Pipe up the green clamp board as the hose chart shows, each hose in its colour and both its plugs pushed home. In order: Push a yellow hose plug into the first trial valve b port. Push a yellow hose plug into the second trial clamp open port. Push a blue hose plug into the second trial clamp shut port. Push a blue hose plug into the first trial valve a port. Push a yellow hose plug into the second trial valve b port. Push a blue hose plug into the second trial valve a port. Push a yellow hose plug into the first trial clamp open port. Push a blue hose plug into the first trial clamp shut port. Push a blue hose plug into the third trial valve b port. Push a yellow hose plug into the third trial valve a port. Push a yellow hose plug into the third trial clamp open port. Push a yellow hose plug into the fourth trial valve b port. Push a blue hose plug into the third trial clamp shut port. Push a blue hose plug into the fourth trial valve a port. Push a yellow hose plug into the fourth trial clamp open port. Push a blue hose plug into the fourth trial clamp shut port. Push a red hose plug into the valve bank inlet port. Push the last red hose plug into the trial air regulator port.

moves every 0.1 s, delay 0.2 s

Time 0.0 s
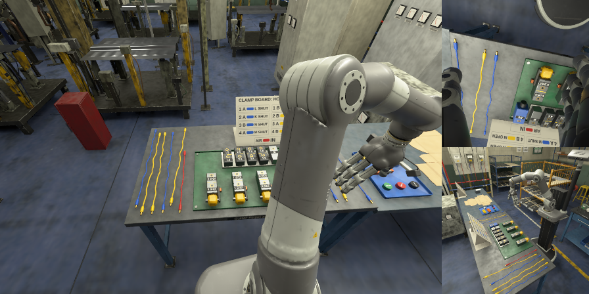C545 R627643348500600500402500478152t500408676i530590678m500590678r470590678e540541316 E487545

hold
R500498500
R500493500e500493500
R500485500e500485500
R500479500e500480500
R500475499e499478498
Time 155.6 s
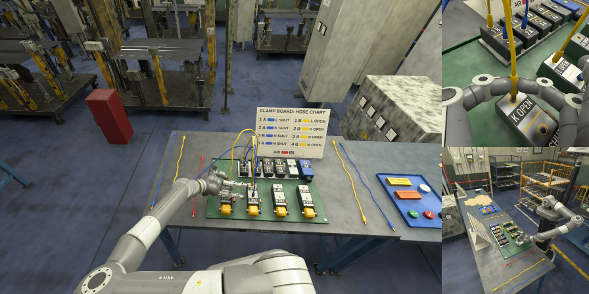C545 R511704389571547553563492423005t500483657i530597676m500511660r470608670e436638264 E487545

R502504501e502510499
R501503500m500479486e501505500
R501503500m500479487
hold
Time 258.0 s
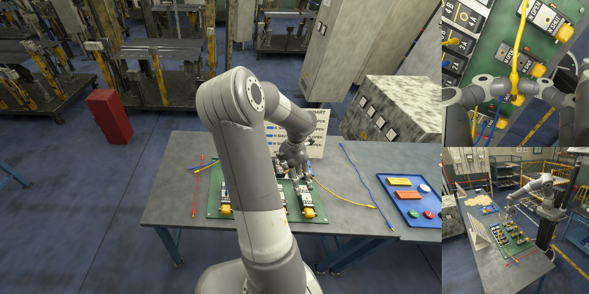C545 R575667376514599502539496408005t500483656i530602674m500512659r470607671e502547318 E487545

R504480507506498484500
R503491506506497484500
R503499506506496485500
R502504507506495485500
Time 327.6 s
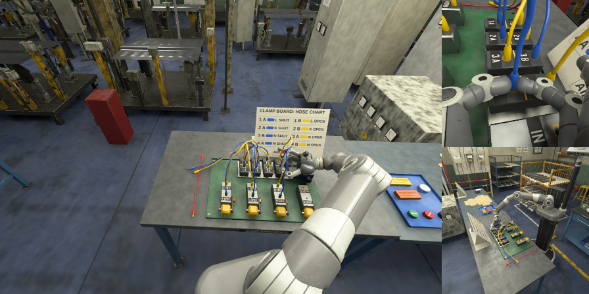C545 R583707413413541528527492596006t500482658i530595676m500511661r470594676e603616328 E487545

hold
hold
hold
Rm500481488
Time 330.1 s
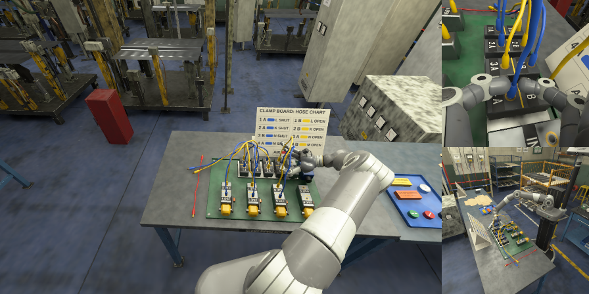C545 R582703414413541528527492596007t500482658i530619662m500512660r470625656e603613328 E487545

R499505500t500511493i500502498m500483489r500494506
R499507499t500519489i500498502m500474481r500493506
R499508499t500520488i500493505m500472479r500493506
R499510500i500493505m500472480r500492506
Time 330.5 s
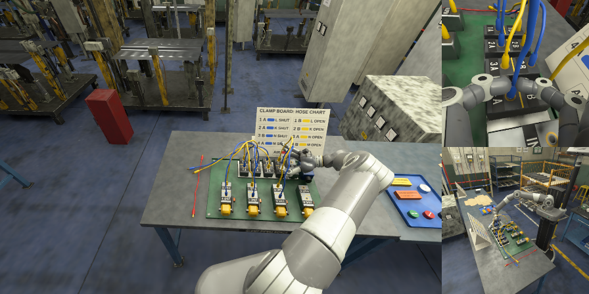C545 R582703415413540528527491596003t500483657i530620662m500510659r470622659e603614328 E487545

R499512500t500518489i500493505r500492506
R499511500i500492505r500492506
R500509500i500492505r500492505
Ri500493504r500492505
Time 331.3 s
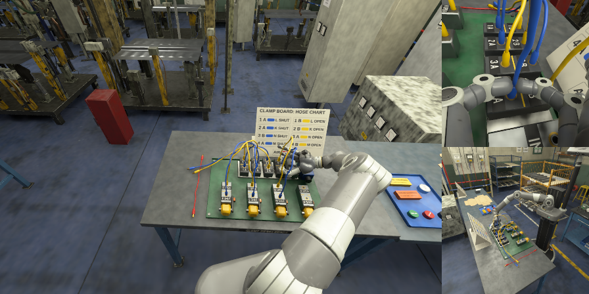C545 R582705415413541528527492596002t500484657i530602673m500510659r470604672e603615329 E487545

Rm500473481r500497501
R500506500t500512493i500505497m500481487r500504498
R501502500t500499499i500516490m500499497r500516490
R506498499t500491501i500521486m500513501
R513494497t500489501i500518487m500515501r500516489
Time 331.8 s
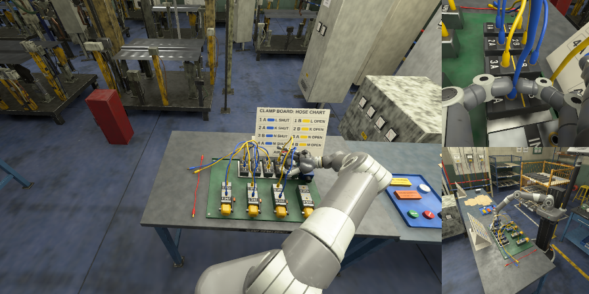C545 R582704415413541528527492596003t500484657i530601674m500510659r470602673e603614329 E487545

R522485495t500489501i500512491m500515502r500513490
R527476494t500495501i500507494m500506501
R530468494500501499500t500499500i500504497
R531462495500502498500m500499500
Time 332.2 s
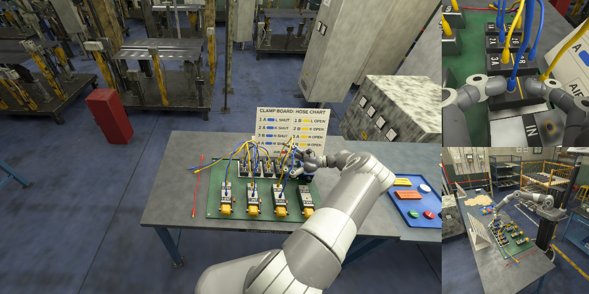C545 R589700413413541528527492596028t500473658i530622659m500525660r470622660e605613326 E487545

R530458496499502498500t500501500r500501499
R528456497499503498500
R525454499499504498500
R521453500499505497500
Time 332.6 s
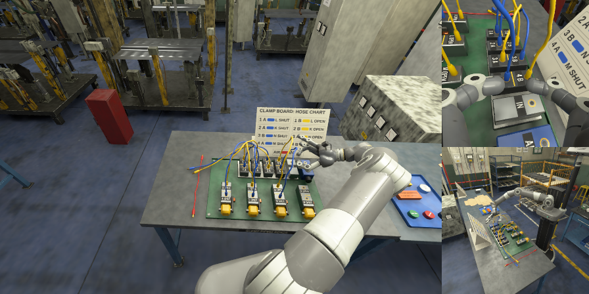C545 R602683411416544531530491595028t500473657i530625657m500525660r470624657e606603321 E487545

R515451502498507496500
R508449505498509496500
R498450508497511495500
R488452511496514494500
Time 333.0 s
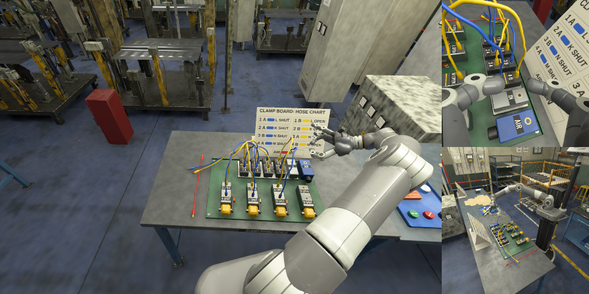C545 R611662411421549538539492592027t500474658i530624657m500524660r470625657e604586316 E487545

R477459513496515494500
R468467515496516494500e455444491
R461475516496517494500
R456480517495516494500
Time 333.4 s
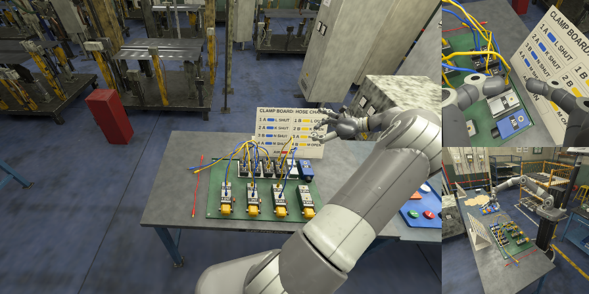C545 R604642417435557550557493582027t500474658i530624657m500524660r470625657e588561312 E487545

R453485516494516494500
R451489516494516494500
R450493516494516495500
R448496516494516495500
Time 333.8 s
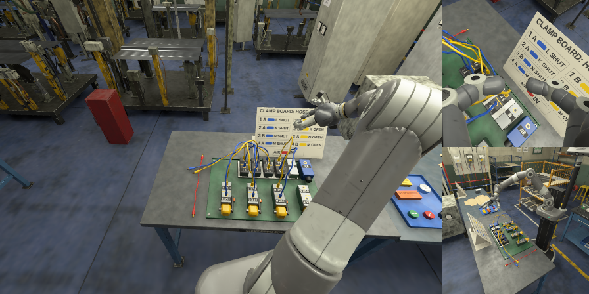C545 R585635425454567559575494565027t500474658i530624657m500524660r470625657e567544308 E487545

R448499514494515495500
R448501513494514496500
R451504512494513497500
R456505511494512497500
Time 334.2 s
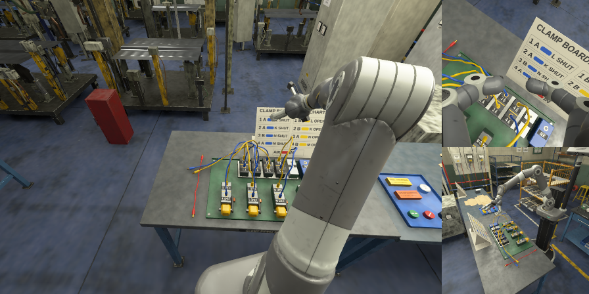C545 R563633431473574561588494546027t500474658i530624657m500524660r470625657e549537307 E487545

R458507509494511497500
R459508508495510498500
R460509507495510498500
R459511506494510498500
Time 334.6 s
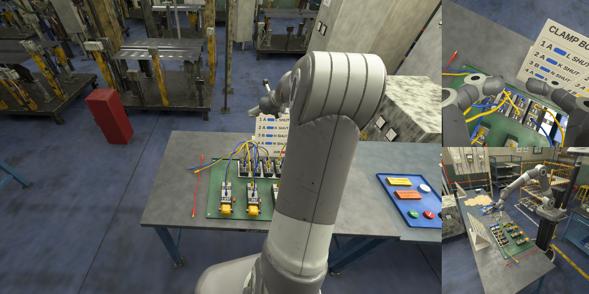C545 R544636435486580558595495530027t500474658i530624657m500524660r470625657e534537309 E487545

R458513505494509498500e466509511
R456516504493510498500e465512513
R454519503492511499500e460515514
R452522503492511499500e457519515
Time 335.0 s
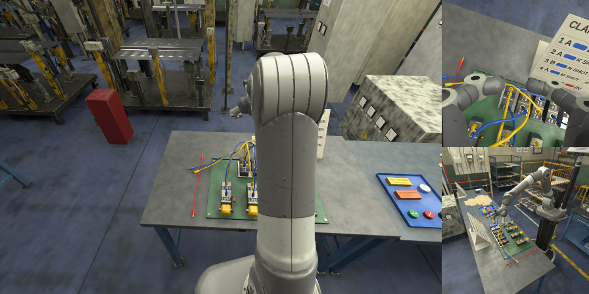C545 R526641438496586552598495517027t500474658i530624657m500524660r470625657e519540314 E487545

R452524501493510499500e459522514
R453526499493510500500
R455527498492511500500
R457528497492511501500
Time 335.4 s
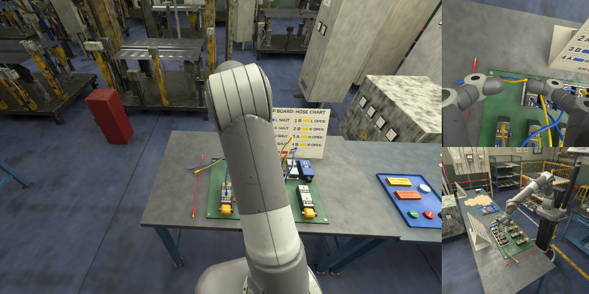C545 R506651439504591541600495501027t500474658i530624657m500524660r470625657e502550320 E487545

R457531496493511501500
R459532495493512501500
R460533494492513502500
R463534493492514503500
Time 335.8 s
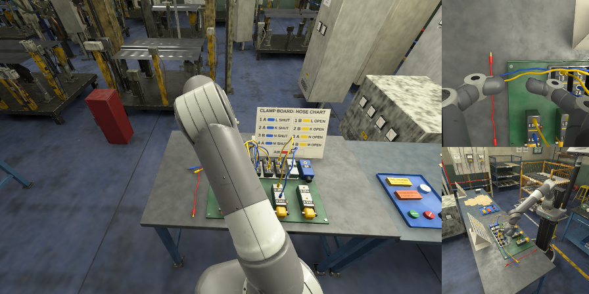C545 R486664437509595529599495484027t500474658i530624657m500524660r470625657e488563327 E487545

R466534492493515503500
R470531492494516503500
R475529492494516503500
R481526493495517503500
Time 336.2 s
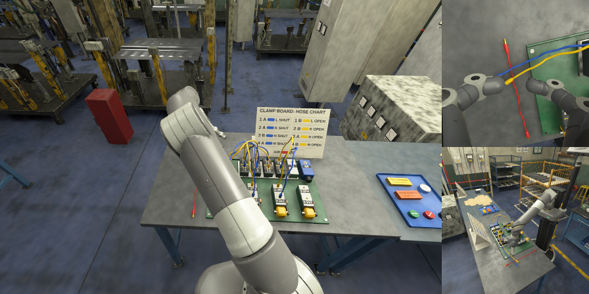C545 R470679433511598515592496462027t500474658i530624657m500524660r470625657e479578332 E487545

R485524493496517504500
R487521494496517504500
R489519494497517503500
R492518494497517503500
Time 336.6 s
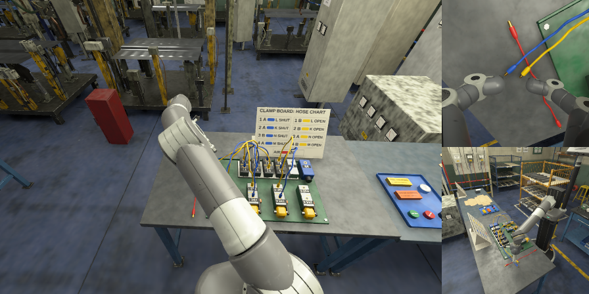C545 R462691430509599505579496439027t500474658i530624657m500524660r470625657e476590336 E487545

R493517494497517504500
R495517495498517504500
R496516495499518503500
R497516495499518503500
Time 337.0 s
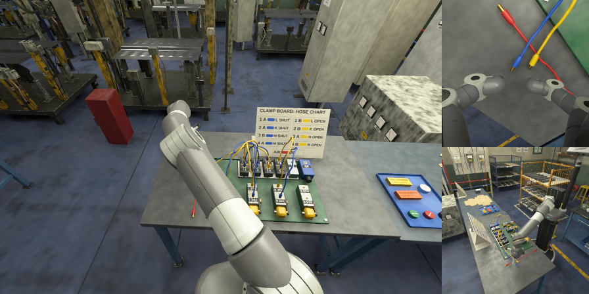C545 R458699427505600499560496420027t500474658i530624657m500524660r470625657e476596338 E487545

R498516495499517503500
R500516496499517503500
R500516496499516503500
R500517496499514502500
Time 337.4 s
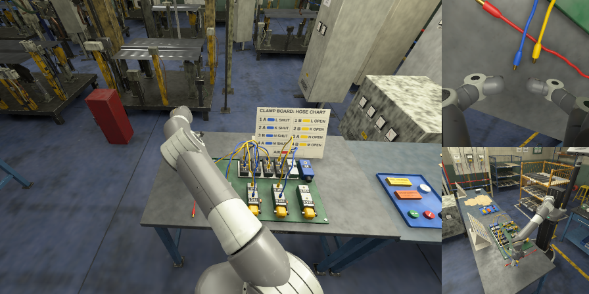C545 R456706425500600496536497407027t500474658i530624657m500524660r470625657e475599339 E487545

R501516497500512502500
R501516498500509502500
R501516498500506501500
R501513499500504500500
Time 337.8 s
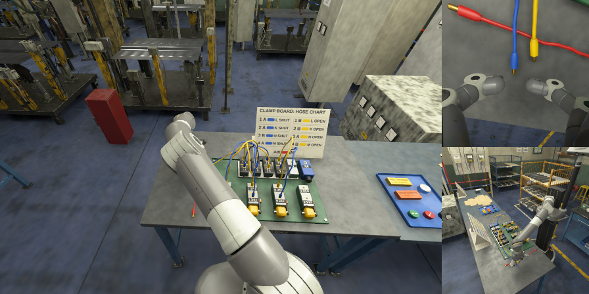C545 R457713424496600496516497401027t500474658i530624657m500524660r470625657e475601339 E487545

hold
hold
hold
hold
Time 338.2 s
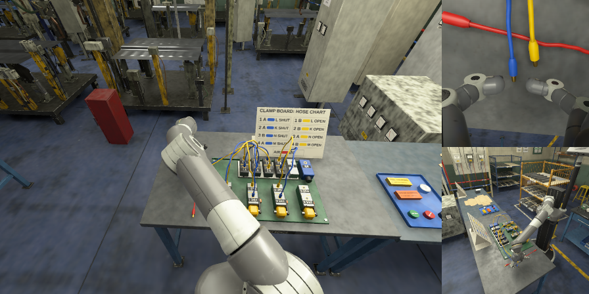C545 R457717423495600496511496401027t500474658i530624657m500524660r470625657e474603339 E487545

R498507499500502501500
R498514499500504502500
R499517500500503503500
R499516500500502503500
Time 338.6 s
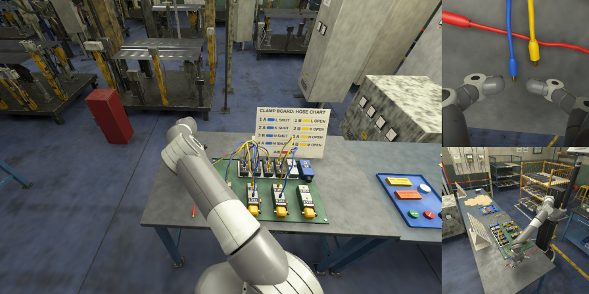C545 R456719423494600496509496401027t500474658i530624657m500524660r470625657e474605340 E487545

R500511500
R500506501
R500503505
R501501509
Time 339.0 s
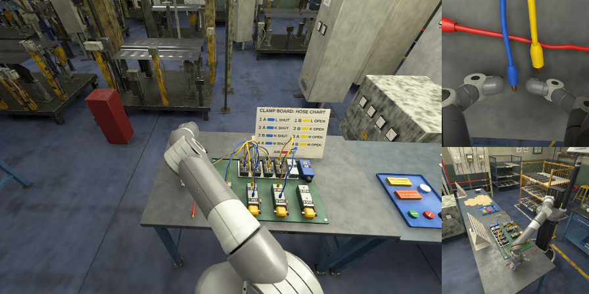C545 R456725423491600496507496400027t500474658i530624657m500524660r470625657e475608341 E487545

R503500516500501500500
R503500522500502500500
R503500524500503500500
R503500522
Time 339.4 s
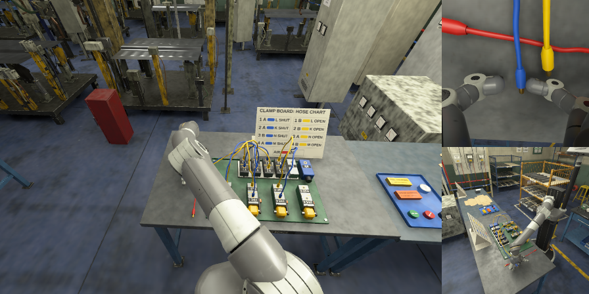C545 R457726429491600496506496400027t500474658i530624657m500524660r470625657e480615345 E487545

R502500518
R501499513
R500495506
R500489500
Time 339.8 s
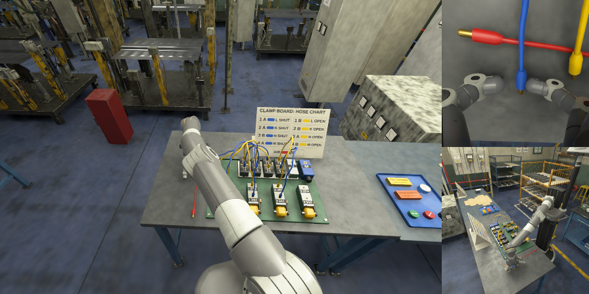C545 R457726437492600496504496400027t500474658i530624657m500524660r470625657e488626350 E487545

R499483493501499500500
R501481485500496500500
R505484476500493499500
R508489468500491498500
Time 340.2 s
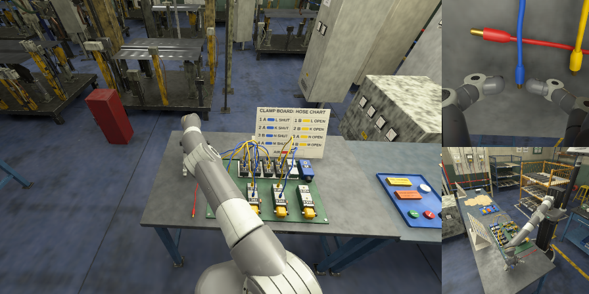C545 R458721437491600496504497400027t500474658i530624657m500524660r470625657e485620348 E487545

R508495464500491498500
R510500465500491497500
R510503473499493497500
R506503484499496499500
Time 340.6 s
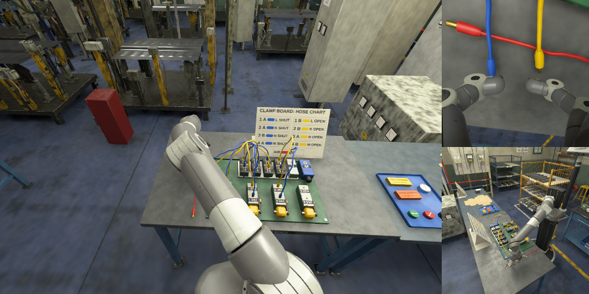C545 R461717422493600496518498402027t500474658i530624657m500524660r470625657e475598339 E487545

R503502493
R501501498499499499500
hold
R500500500
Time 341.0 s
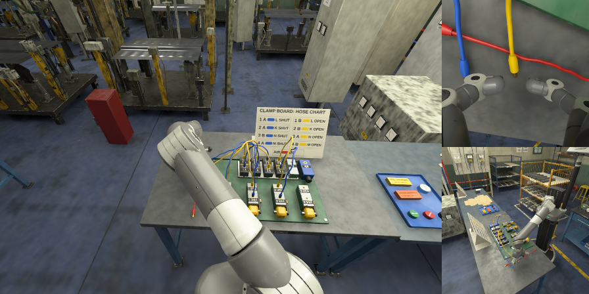C545 R463718416495600496523497403027t500474658i530624657m500524660r470625657e474595337 E487545

hold
R501505500500502500500
R502512500500505500500
R502516500500506500500
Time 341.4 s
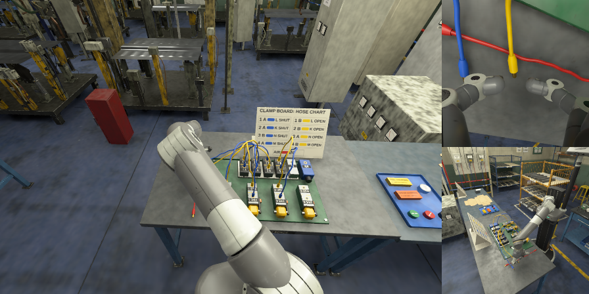C545 R463718416496600495523496403027t500474658i530624657m500524660r470625657e474596337 E487545

R501515500500505500500
R500511500500503501500
R500508500
R503504502
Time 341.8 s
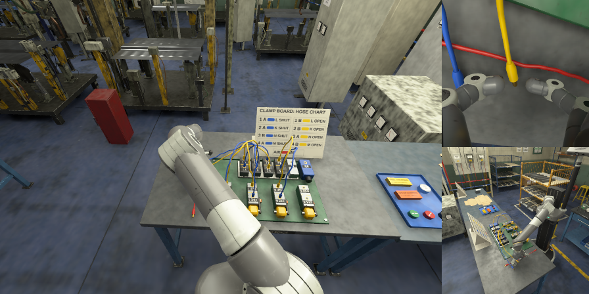C545 R464724416495600495516496401027t500474658i530624657m500524660r470625657e474600338 E487545

R507501503
R508500503
R506501502
R503501501
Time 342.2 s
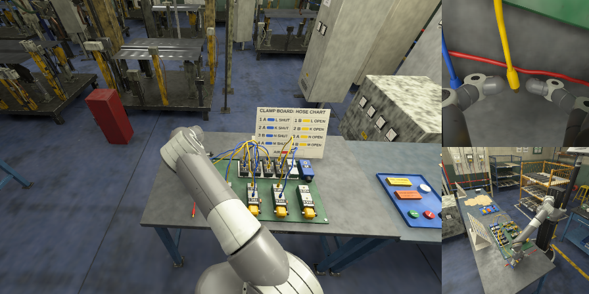C545 R466726417495600495516496401027t500474658i530624657m500524660r470625657e475600339 E487545

hold
R501500500
hold
Rt500500501
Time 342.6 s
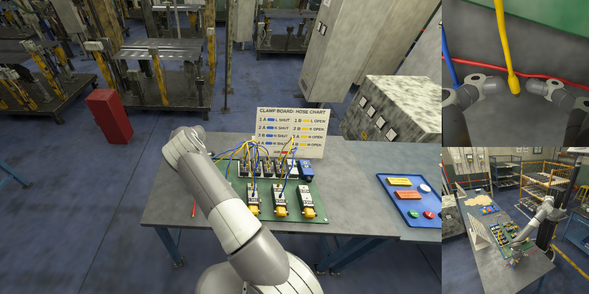C545 R467726417495600495516496401027t500474657i530624657m500524660r470625657e475600339 E487545

Rm500499501
Rt500504500m500495500
hold
Rt500504500m500495500
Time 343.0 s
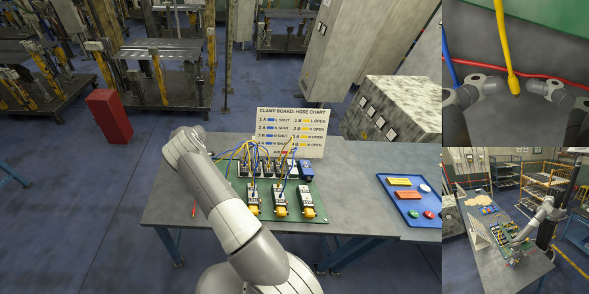C545 R467726417495600495516496401027t500474658i530624657m500524660r470625657e475600339 E487545

Rt500503500m500495500
Rt500503500m500495500
Rt500503500m500495500
Rt500504500m500495500
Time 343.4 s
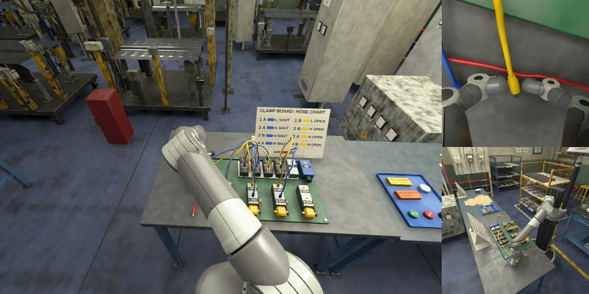C545 R467726417495600495515496401018t500478658i530624657m500519660r470625657e475600339 E487545

Rt500504500m500495500
Rt500504498i500499501m500492496r500498502
Rt500512493i500494505m500480488r500495505
Rt500518488i500493506m500471479r500493506
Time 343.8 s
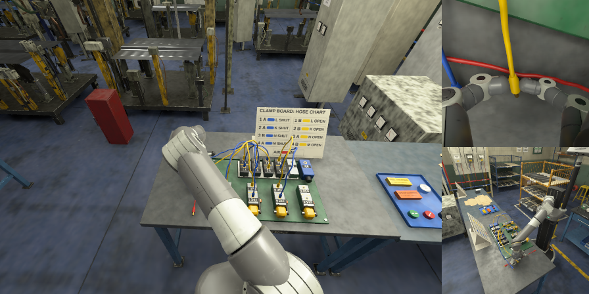C545 R467726417495600495515496401010t500481658i530624657m500515661r470625657e475600339 E487545

Rt500519488i500492506m500471479r500492507
Ri500492506m500471479r500492506
Rt500518490i500492506r500492506
Ri500492505r500492506
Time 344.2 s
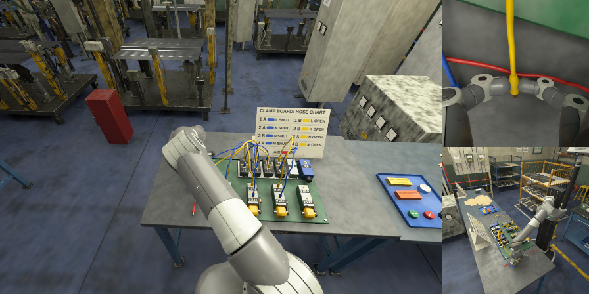C545 R467726417495600495516496401006t500483656i530617663m500512659r470617664e475601339 E487545

Ri500492505r500492505
R500501501501500500500i500492505r500495503
R500493501501500499500i500492505
R500482501i500492505r500494503
